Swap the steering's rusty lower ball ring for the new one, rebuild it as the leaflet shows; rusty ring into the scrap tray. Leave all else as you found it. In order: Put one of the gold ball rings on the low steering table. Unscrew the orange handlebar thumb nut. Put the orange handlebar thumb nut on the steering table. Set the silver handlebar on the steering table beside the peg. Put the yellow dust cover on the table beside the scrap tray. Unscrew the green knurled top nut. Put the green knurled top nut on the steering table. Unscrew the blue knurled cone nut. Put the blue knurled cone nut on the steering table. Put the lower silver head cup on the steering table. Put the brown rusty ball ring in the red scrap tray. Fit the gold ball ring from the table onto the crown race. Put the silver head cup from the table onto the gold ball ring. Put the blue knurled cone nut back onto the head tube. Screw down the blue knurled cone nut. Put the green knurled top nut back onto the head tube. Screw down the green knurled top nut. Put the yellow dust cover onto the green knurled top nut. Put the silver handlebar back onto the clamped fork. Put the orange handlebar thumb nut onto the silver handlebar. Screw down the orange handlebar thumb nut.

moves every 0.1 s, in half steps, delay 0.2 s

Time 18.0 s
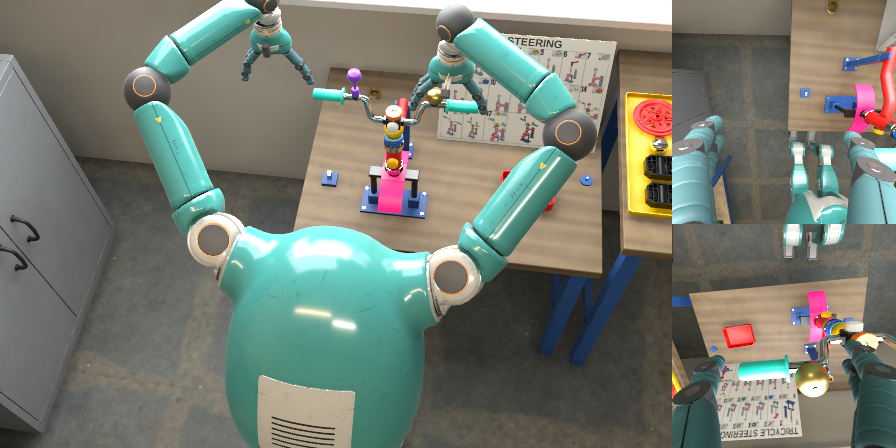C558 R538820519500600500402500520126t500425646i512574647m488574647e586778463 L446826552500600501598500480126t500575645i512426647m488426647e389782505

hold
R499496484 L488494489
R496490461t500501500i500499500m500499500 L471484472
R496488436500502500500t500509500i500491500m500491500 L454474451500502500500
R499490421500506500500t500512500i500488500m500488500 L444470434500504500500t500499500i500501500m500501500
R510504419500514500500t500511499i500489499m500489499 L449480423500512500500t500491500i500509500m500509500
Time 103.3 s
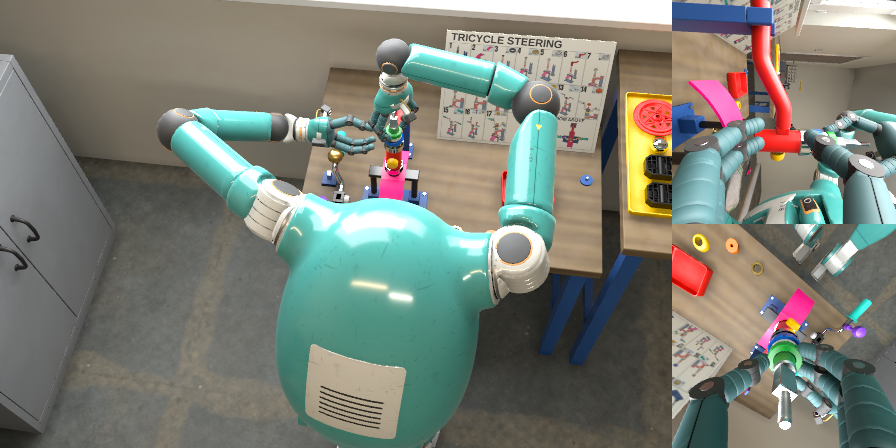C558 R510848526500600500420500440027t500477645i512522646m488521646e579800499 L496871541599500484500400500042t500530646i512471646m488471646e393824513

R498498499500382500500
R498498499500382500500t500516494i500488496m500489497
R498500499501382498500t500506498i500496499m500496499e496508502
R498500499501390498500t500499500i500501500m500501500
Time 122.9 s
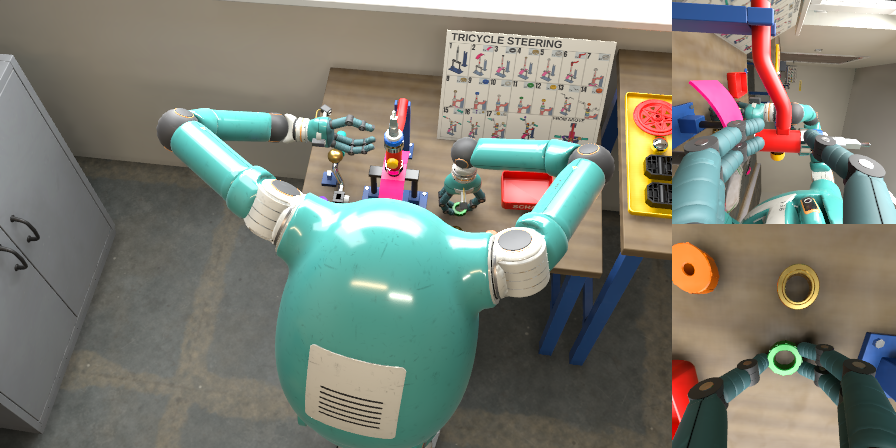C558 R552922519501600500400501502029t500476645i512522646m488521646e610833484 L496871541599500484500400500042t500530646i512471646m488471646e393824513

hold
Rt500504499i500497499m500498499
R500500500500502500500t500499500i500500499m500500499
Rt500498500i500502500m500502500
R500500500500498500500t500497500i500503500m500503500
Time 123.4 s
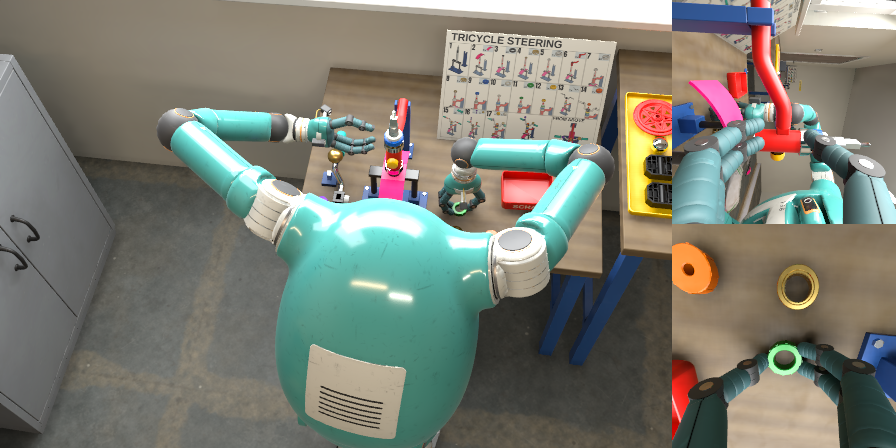C558 R551922519500600500400500502029t500476645i512522646m488521646e610833484 L496871541599500484500400500042t500530646i512471646m488471646e393824513

Rt500497500i500504500m500504500
R500496500m500504500
R500472500500502500500
R499442502500506500500t500497500i500504500m500505500
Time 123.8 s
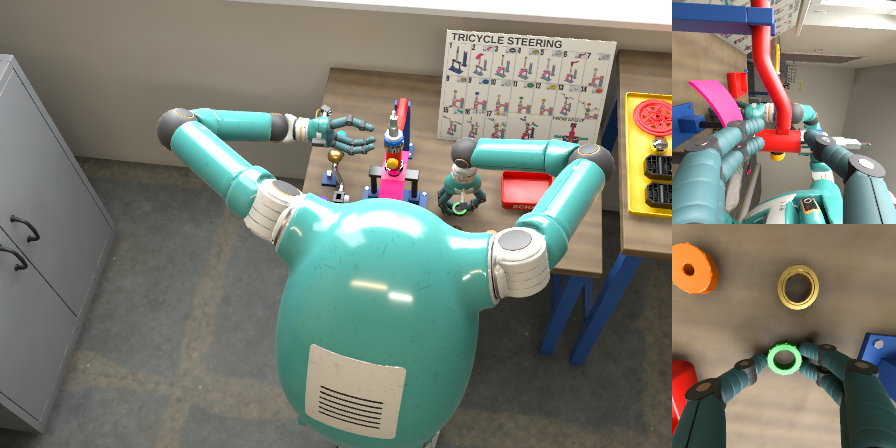C558 R551922519500600500400500502036t500472645i512525646m488524646e610833484 L496871541599500484500400500042t500530646i512471646m488471646e393824513

R499418502500526500500t500497500m500504501
R494404501499548502500
R493402503500564500500e506446502
R492402501500572500500
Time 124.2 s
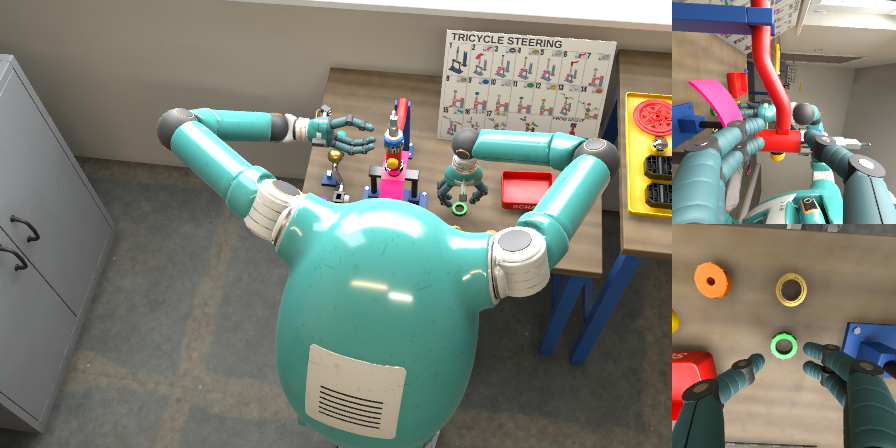C558 R551910519500600501401500511043t500469645i512529646m488529646e613827483 L496871541599500484500400500042t500530646i512471646m488471646e393824513

R492402501500574500500
R492402501499574502500
R490402503499576502500
R490404503500576500500e490444503
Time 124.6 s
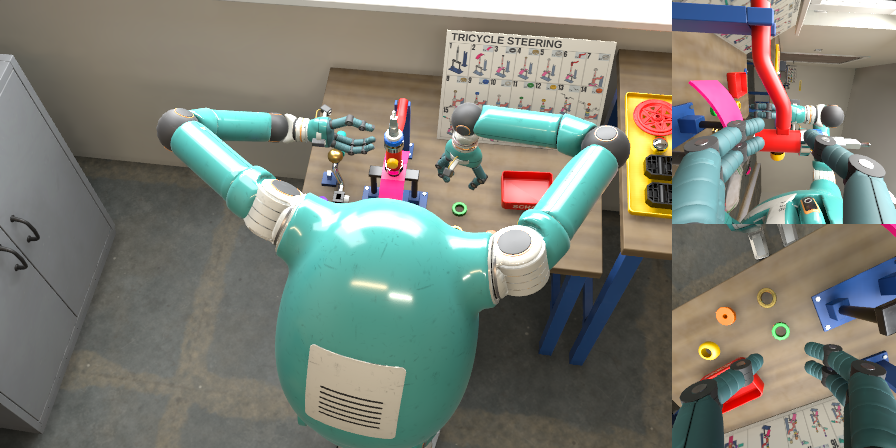C558 R550888520500600501419500559045t500468645i512530646m488531647e614816483 L496871541599500484500400500042t500530646i512471646m488471646e393824513

R490404503498574499500e489438502
R492402501500574500500
R492402501500576500500
R490406503499574502500
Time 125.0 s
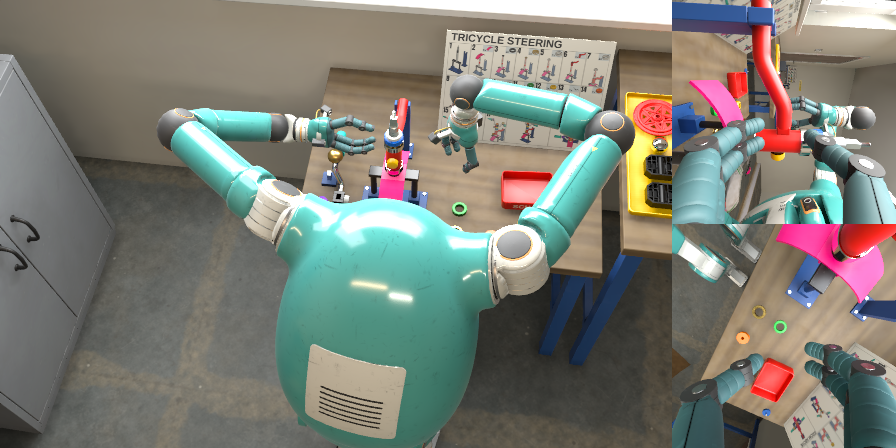C558 R548867520500600500463500593045t500468645i512530646m488531647e613804483 L496871541599500484500400500042t500530646i512471646m488471646e393824513

R485414504499574502500
R481422503500574500500e476446500
R473432503500574500500
R469440505500574500500
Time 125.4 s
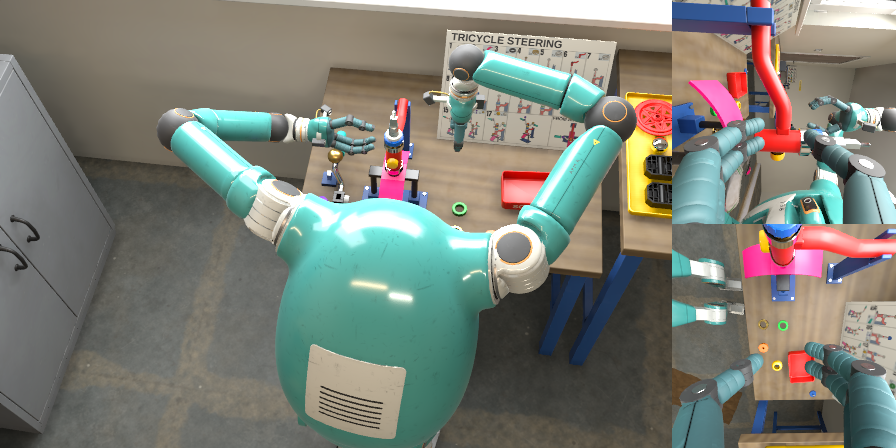C558 R545846520500600500520500598045t500468645i512530646m488531647e610793483 L496871541599500484500400500042t500530646i512471646m488471646e393824513

R464448506500574500500
R457454509500574500500
R444462510500574500500e446460511
R430470512500572500500e434462515
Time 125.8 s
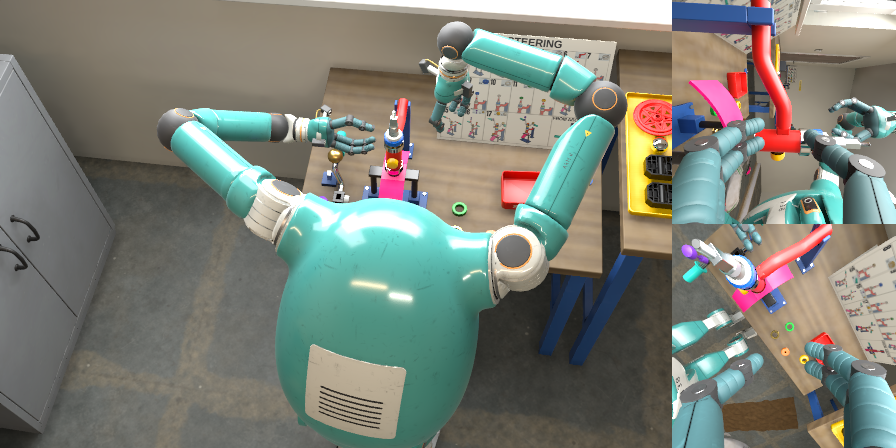C558 R538832521500600500569500572045t500468645i512530646m488531647e603783484 L496871541599500484500400500042t500530646i512471646m488471646e393824513

R414484515500564500500e421474523
R405498517502552501500e414484525
R416504515502540501500e423490519
R439504511500526500500
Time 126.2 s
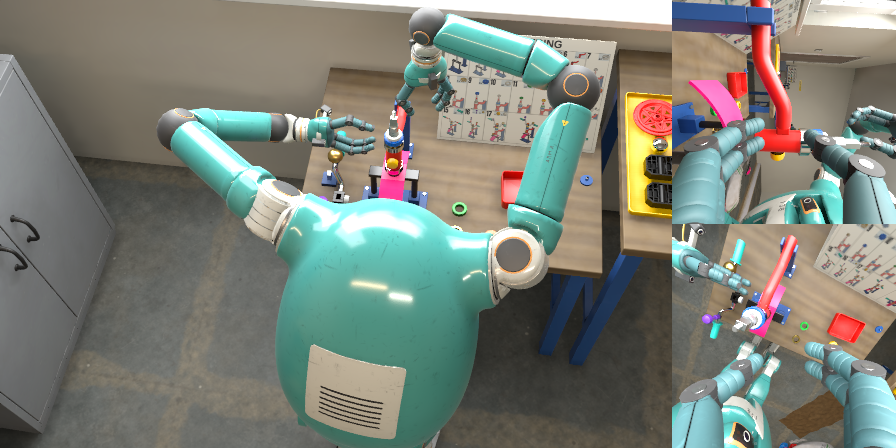C558 R523826524500600500596500527045t500468645i512530646m488531647e588775487 L496871541599500484500400500042t500530646i512471646m488471646e393824513

R468502504500514500500
hold
R500500500
hold
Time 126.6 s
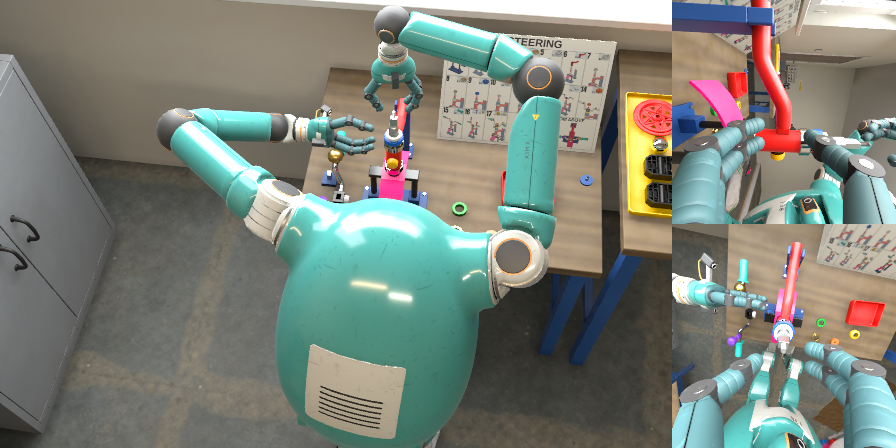C558 R509826526501600500600499505045t500468645i512530646m488531647e575774491 L496871541599500484500400500042t500530646i512471646m488471646e393824513

hold
hold
hold
R502526501
R502554501
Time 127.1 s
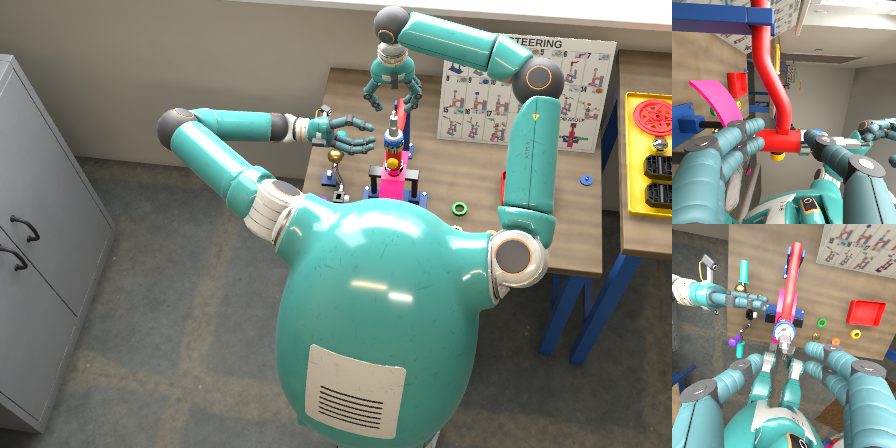C558 R509826526500600500600500505045t500468645i512530646m488531647e575774491 L496871541599500484500400500042t500530646i512471646m488471646e393824513

R502570501
R500574500
R500576500
R499572502e502528511
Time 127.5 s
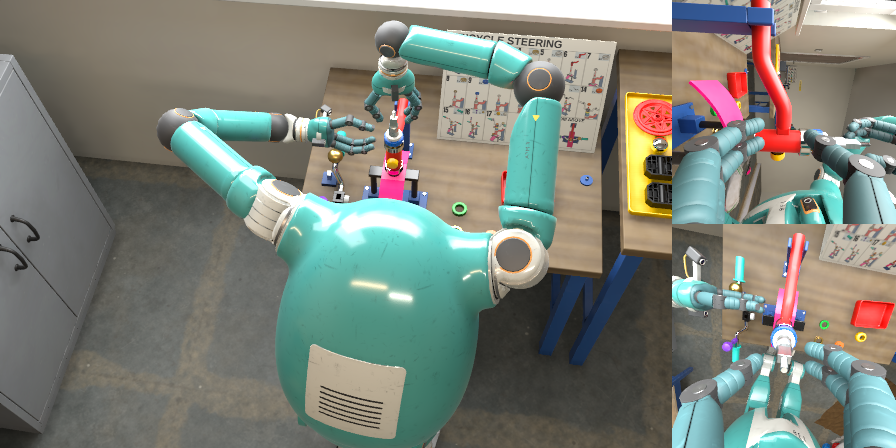C558 R510838526500600500600500505045t500468645i512530646m488531647e577779493 L496871541599500484500400500042t500530646i512471646m488471646e393824513

R500558500
R500540500t500504500i500497501m500496500
R500522500t500505500i500496501m500495500
R500506500t500505500i500495500m500495500
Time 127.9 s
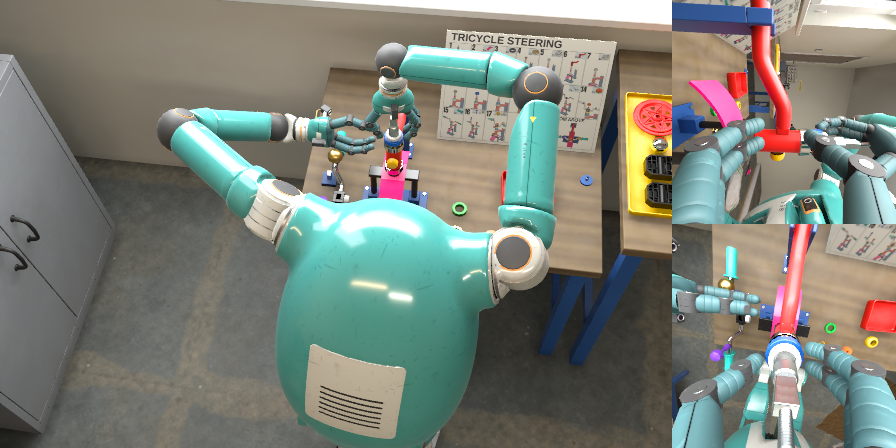C558 R510852526500600500600500505045t500469645i512530646m488530647e577785495 L496871541599500484500400500042t500530646i512471646m488471646e393824513

Rt500502500i500494500m500495500
Rt500504499i500497499m500497499
Rt500511497i500493498m500492498
Rt500518494i500488496m500487496
Rt500520493i500486496m500486496
Rt500521493i500485496m500485496
Ri500484495m500485495
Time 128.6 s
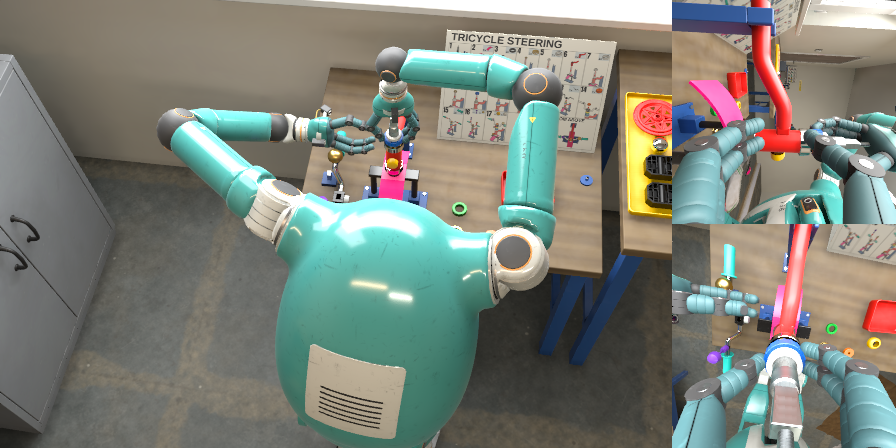C558 R509854526500600500600500505034t500474645i512525646m488525646e577787496 L496871541599500484500400500042t500530646i512471646m488471646e393824513

Rm500484495
R500498500500492500500t500521492
R500498500500450500500
R500498500500404500500
R502498501500386500500i500483495e505514503
R502498501500382500500
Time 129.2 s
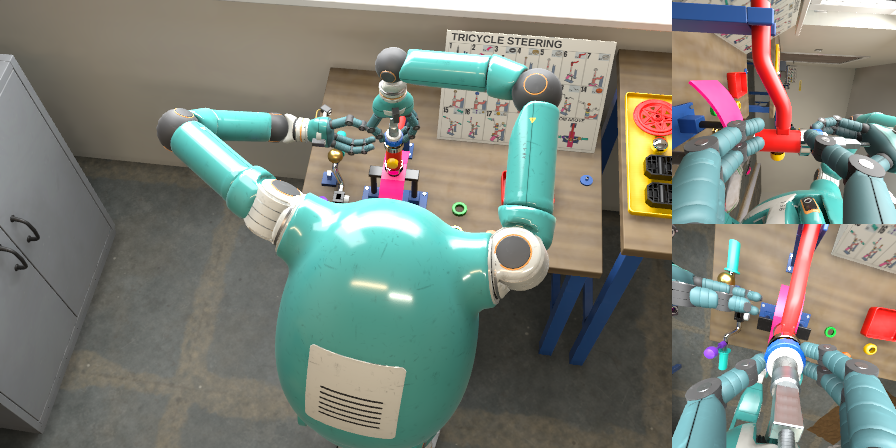C558 R509854526500600500598500521034t500474645i512525646m488524646e578788496 L496871541599500484500400500042t500530646i512471646m488471646e393824513

R502498501500382500500
R500498503500382500500
R499498502500382500500e500512503
R499498502500382500500
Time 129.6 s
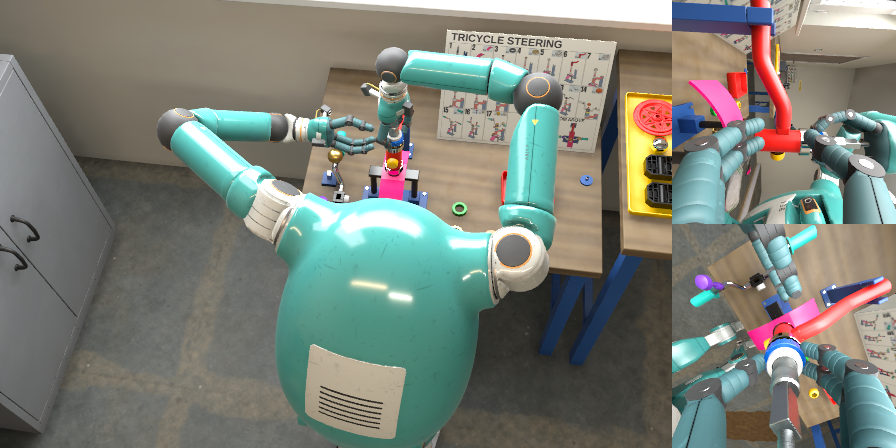C558 R510854526500600500546500589033t500474645i512525646m488524646e579792497 L496871541599500484500400500042t500530646i512471646m488471646e393824513

R499498502500382500500
R499498502500382500500
R499498502500382500500e502508501
R499498502500382500500
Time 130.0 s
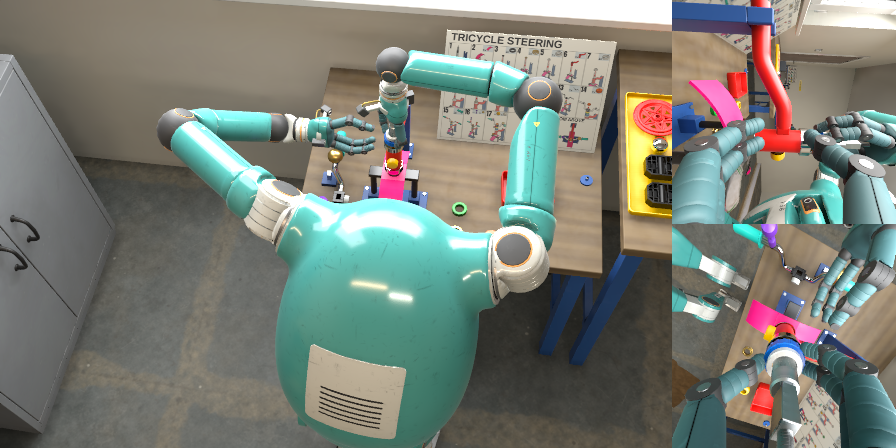C558 R510854526500600500459500591033t500474645i512525646m488524646e579796498 L496871541599500484500400500042t500530646i512471646m488471646e393824513

R499498502500382500500
R499498502500382500500
R497498500500382500500e499508502
R497498500500380500500
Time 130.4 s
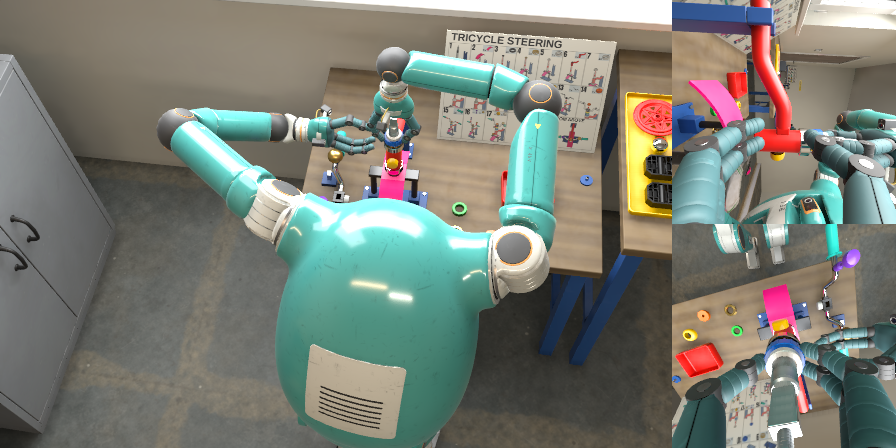C558 R510854526500600500403500525033t500474645i512525646m488524646e580799499 L496871541599500484500400500042t500530646i512471646m488471646e393824513

R497498500501380498500
R497498500501382498500e496510502
R497498500500382500500
R498498499500382500500e499508502
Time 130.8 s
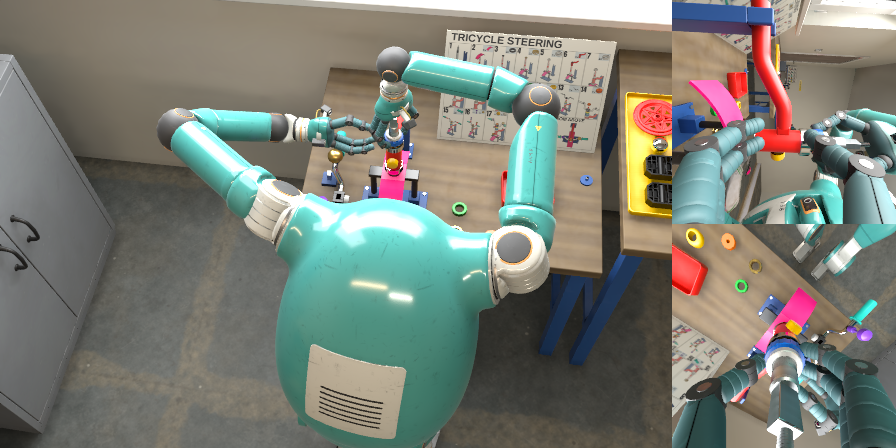C558 R510854526500600500421500439033t500474645i512525646m488524646e580802499 L496871541599500484500400500042t500530646i512471646m488471646e393824513

R498498499500382500500
R498498499500382500500t500517495i500488497m500488497e500502500
R498498499500382500500t500506499i500496499m500496499
R498500499501390498500t500499500i500501500m500501500
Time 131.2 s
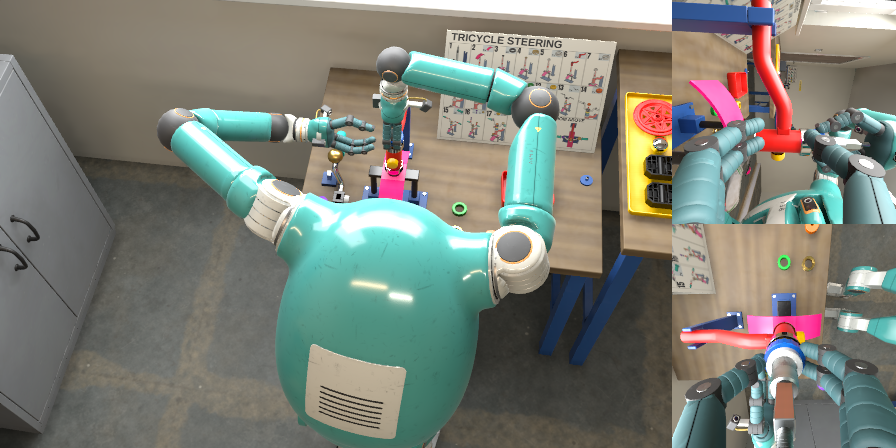C558 R510854526500600500498500400033t500474645i512525646m488524646e579804499 L496871541599500484500400500042t500530646i512471646m488471646e393824513

R500500500501430498500t500498500i500502500m500502500
R500500500500484500500t500497500i500503500m500503500
R500500500500546500500
R500500500500594500500e501488498
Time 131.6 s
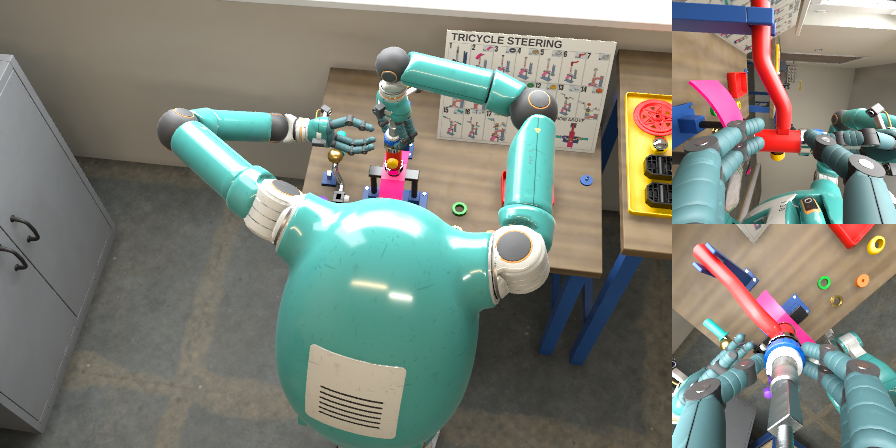C558 R509854526500600500566500425038t500472645i512527647m488526647e579805500 L496871541599500484500400500042t500530646i512471646m488471646e393824513

R500500500500614500500m500502500
R502500501500618500500
R500500500502618501500e501490498
R500500500502618501500
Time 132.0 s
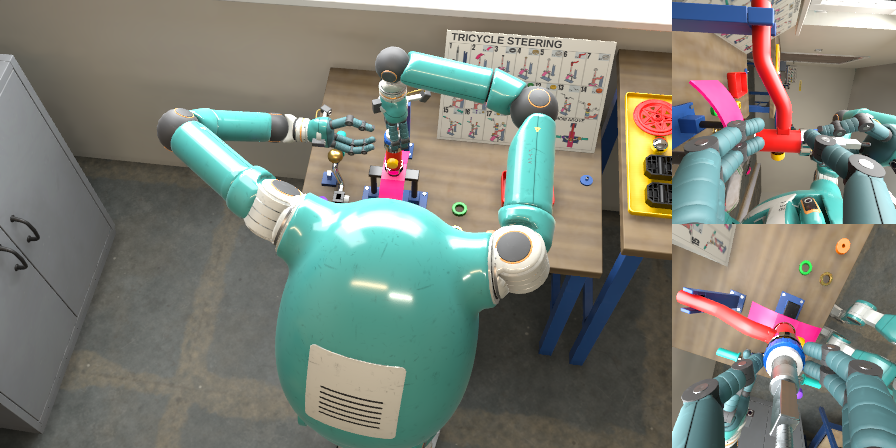C558 R509854526500600500514500401042t500470645i512529647m488528647e579804499 L496871541599500484500400500042t500530646i512471646m488471646e393824513

R500500500499618502500i500501500e501490498
R500500500499618502500
R500500500500620500500e498488499
R500500500500618500500
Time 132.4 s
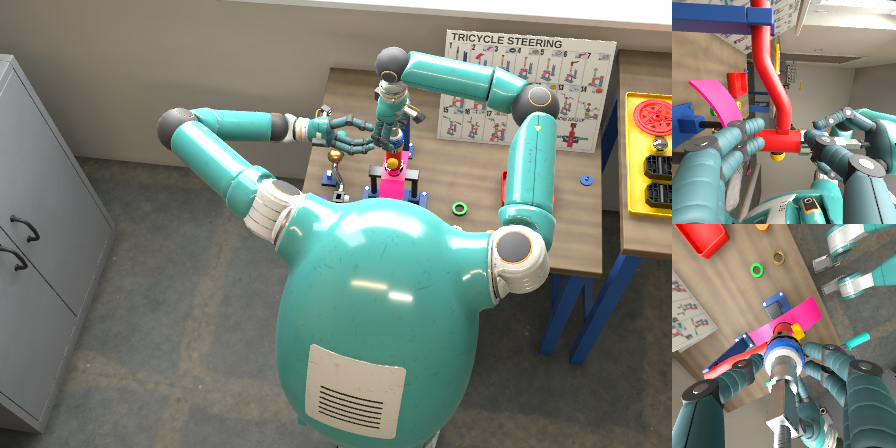C558 R509854526500600500432500427042t500470645i512529647m488529647e579802499 L496871541599500484500400500042t500530646i512471646m488471646e393824513

R500498500500618500500e500484497
R500498500500618500500
R500500500502618501500
R500502500500618503500e502484497
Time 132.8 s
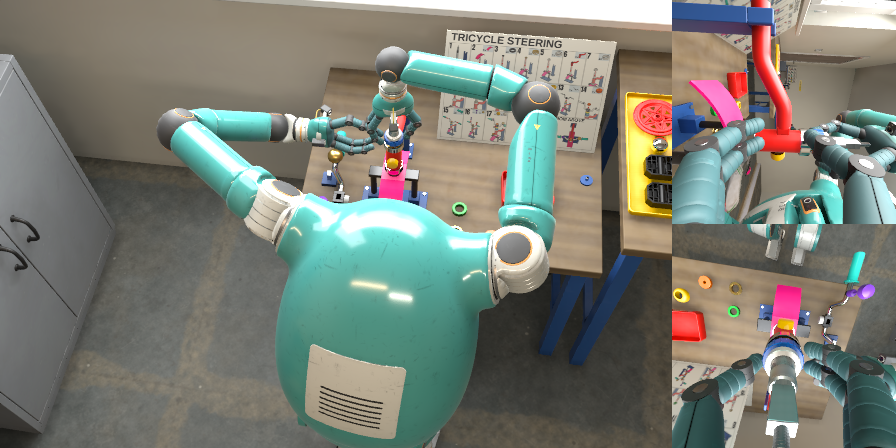C558 R509854526500600500400500509043t500469645i512530647m488529647e579799499 L496871541599500484500400500042t500530646i512471646m488471646e393824513

R500500500499618502500
R500500500500618500500
R500500500500618500500
R500500500500618500500e495482497
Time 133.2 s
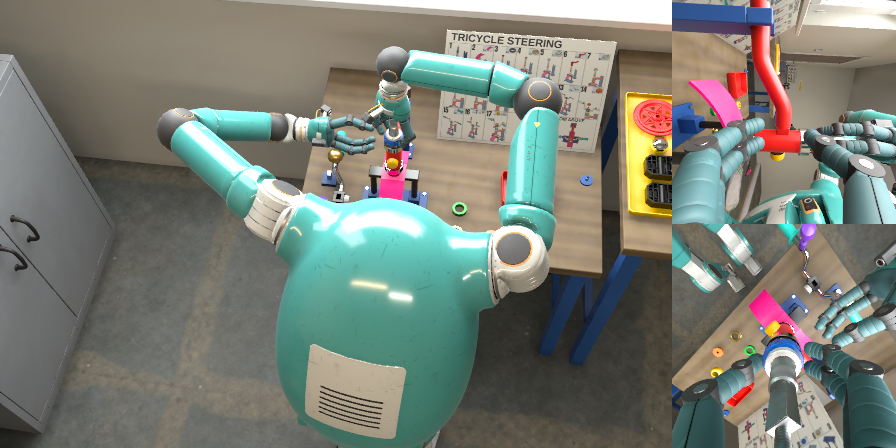C558 R510854526500600500445500583043t500469646i512530647m488529647e579796498 L496871541599500484500400500042t500530646i512471646m488471646e393823513

R500500500500618500500
R500498500502618501500
R500498500502618501500e499480494
R500500500500618500500t500504500i500496500m500496500
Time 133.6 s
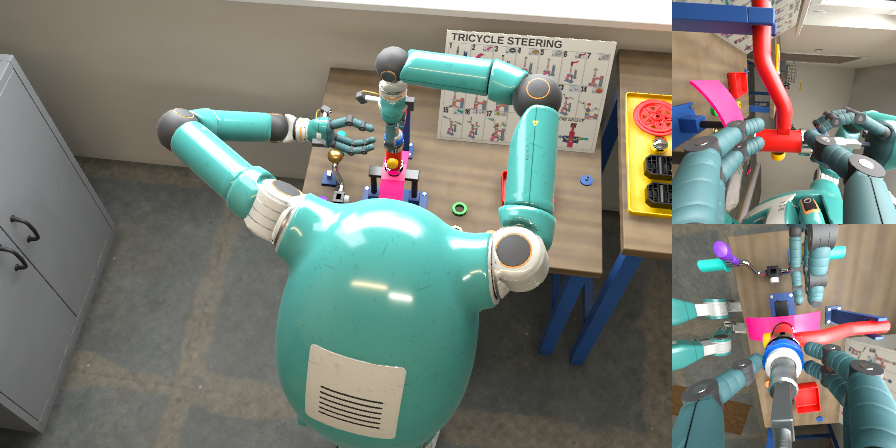C558 R510854526501600500531500595043t500469646i512530647m488529647e579793497 L496871541599500484500400500042t500530646i512471646m488471646e393824513

R500500500499618502500t500505500i500495500m500495500e496480495
R500502500500610500500t500502500i500495500m500495500
R502500501500568500500t500502500i500499500m500499500
R500500500500516500500t500510497i500494498m500493498
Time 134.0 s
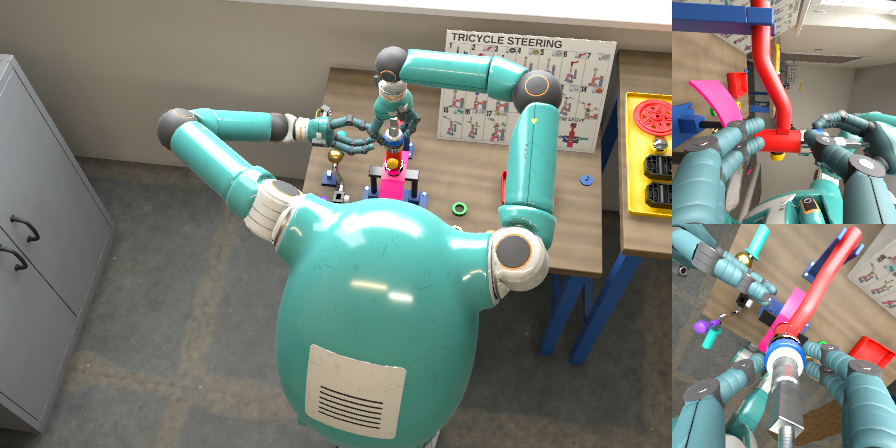C558 R509854526500600500594500535038t500472646i512527647m488527647e578789496 L496871541599500484500400500042t500530646i512471646m488471646e393824513

R500500500500454500500t500518494i500488496m500487496e502504501
R500500500500404500500t500522492i500485495m500483495
R501500498500384500500
R501498498500384500500i500485496m500482495e505516503
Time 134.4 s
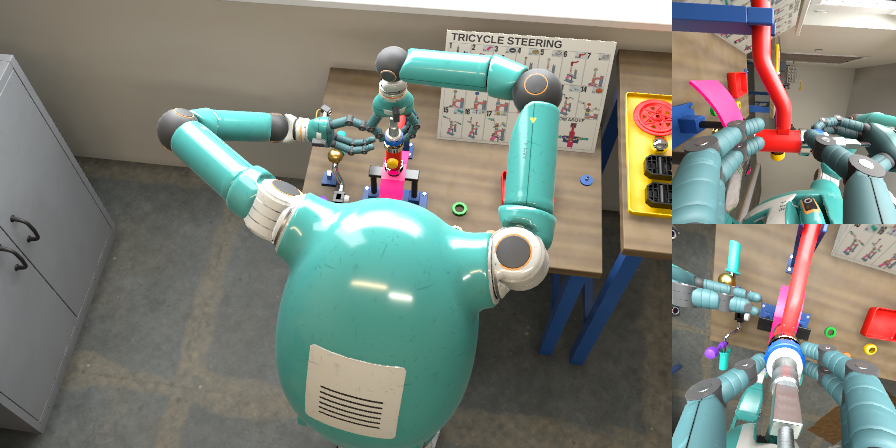C558 R509854527500600500598500521034t500474645i512524646m488526646e578788496 L496871541599500484500400500042t500530646i512471646m488471646e393824513

R502498501500382500500t500521492
R502498501500382500500m500483495
R502500501500382500500i500486496e503512502
R502500501500382500500
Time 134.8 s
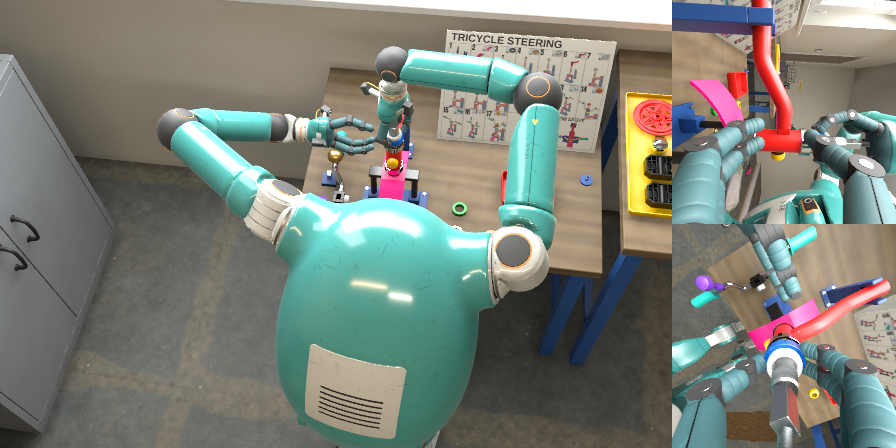C558 R509854526500600500546500589033t500474645i512523646m488525646e579792497 L496871541599500484500400500042t500530646i512471646m488471646e393824513

R502500501501382498500
R502500501501382498500
R500500503500382500500
R500500503500382500500e498510503
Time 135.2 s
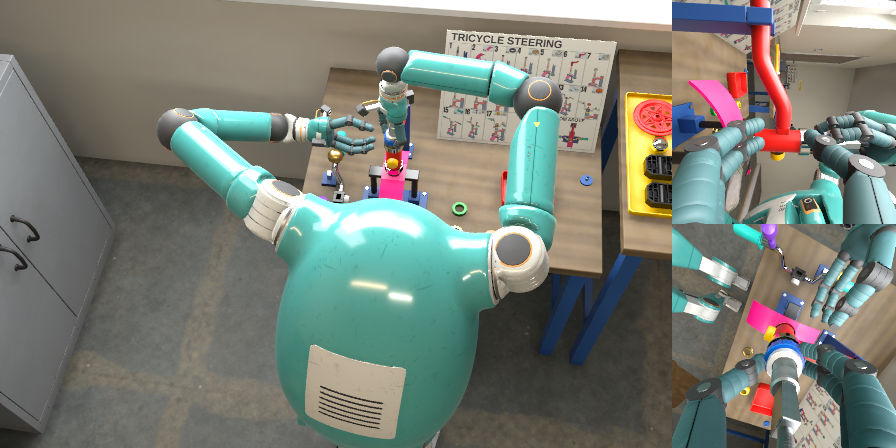C558 R509854526500600500459500591033t500474645i512523646m488525646e579796498 L496871541599500484500400500042t500530646i512471646m488471646e393824513

R500500503500382500500
R500500503501382498500
R498500503501382498500e496508502
R498500503500382500500
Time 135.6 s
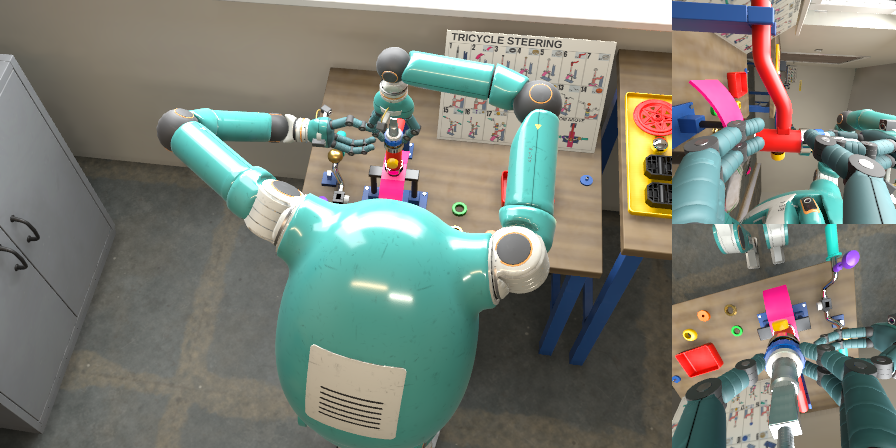C558 R510854526500600500403500525033t500474645i512523646m488525646e580799499 L496871540599500484500400500042t500530646i512471646m488471646e393824513

R498500503500382500500
R498500503500382500500e496508502
R496500502501382498500
R497500500501382498500
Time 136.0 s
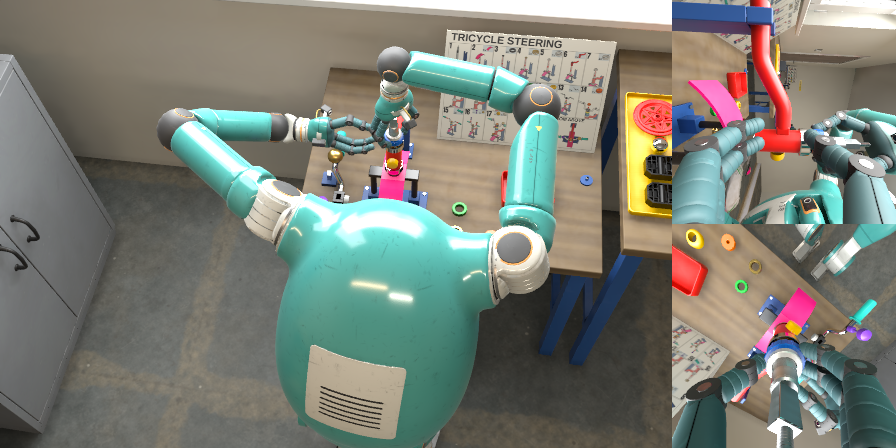C558 R510853526500600500420500440033t500474645i512523646m488525646e580802499 L496871541599500484500400500042t500530646i512471646m488471646e393824513

R497500500500382500500
R497500500500380500500t500516495i500489497m500487496e496504502
R497500500500380500500t500506499i500496499m500495499
R497500500500390500500t500499500i500501500m500501500
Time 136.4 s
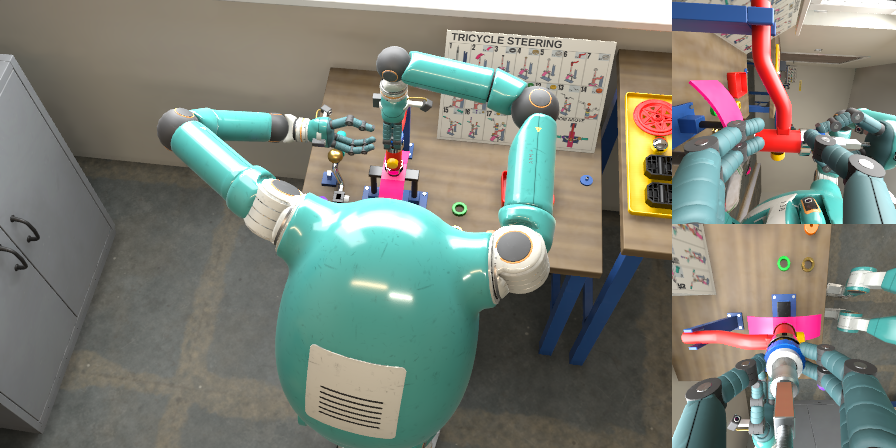C558 R510853526500600500497500400033t500474645i512523646m488525646e579804499 L496871541599500484500400500042t500530646i512471646m488471646e393824513

R498500499500432500500t500498500i500502500m500502500
R498500499500476500500t500497500i500503500m500503500
hold
hold
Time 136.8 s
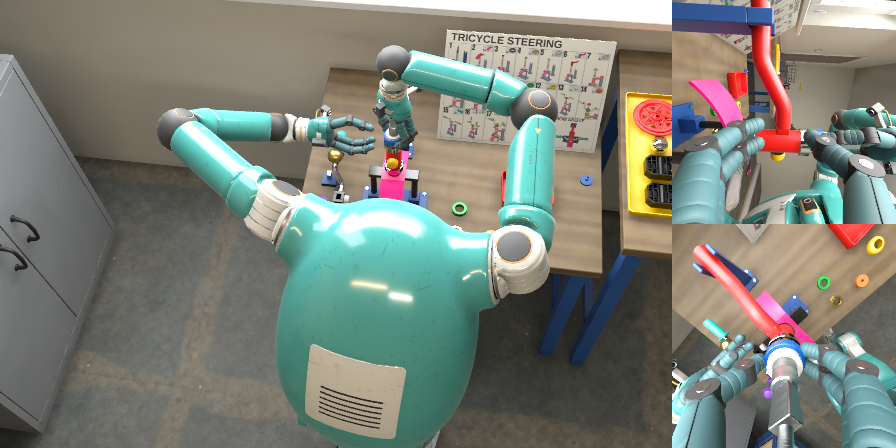C558 R510853527500600500565500424037t500472645i512525646m488527647e579805500 L496871541599500484500400500042t500530646i512471646m488471646e393824513

R500500500500550500500i500502500
R500500500500600500500m500501500e501488498
R500500500500616500500
R500500500500618500500i500501500
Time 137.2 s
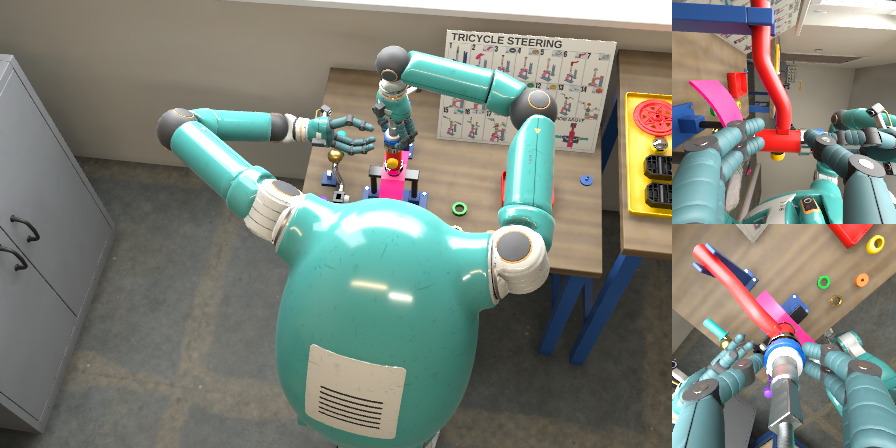C558 R510853526500600500555500416041t500470645i512528646m488529647e579805500 L496871541599500484500400500042t500530646i512471646m488471646e393824513

R500500500500618500500t500499500e501492498
R500500500500618500500
R500500500500618500500e502484497
R500502500500618500500
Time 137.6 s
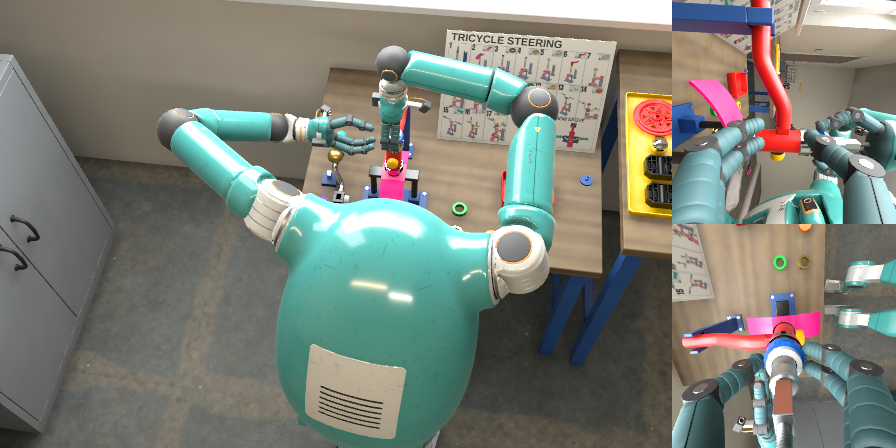C558 R510853526500600500470500405042t500470645i512529646m488529647e579803499 L496871541599500484500400500042t500530646i512471646m488471646e393824513

R500500500500618500500
R500500500500618500500
R500498500500618500500e502484497
R500498500500618500500
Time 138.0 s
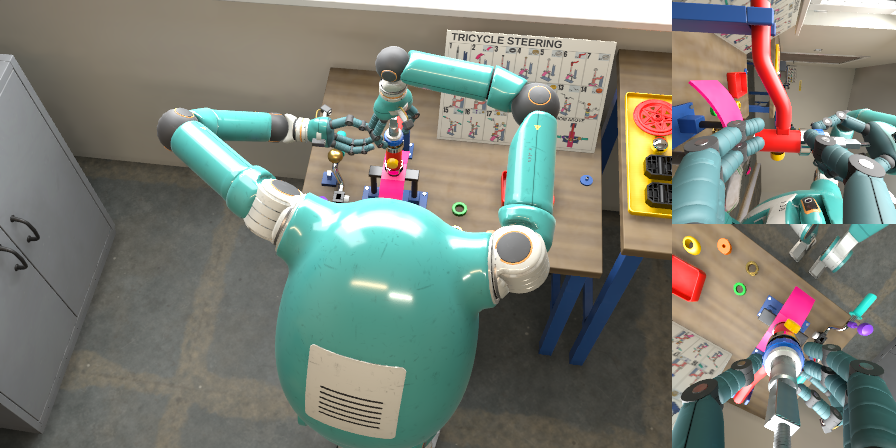C558 R509854526500600500407500465043t500469645i512529646m488529647e579801499 L496871541599500484500400500042t500530646i512471646m488471646e393823513

R500500500500618500500
R500500500502618501500e502486497
R501500498502618501500
R500500500500618500500e500484497
